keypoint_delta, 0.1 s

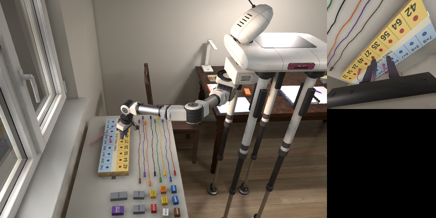R -214 996 1169, -18 98 9, -47 0 -88, 26. Base. Camera 1907, 1 56 83, 100 -2 0

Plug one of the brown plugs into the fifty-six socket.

R497493477557505468541506479
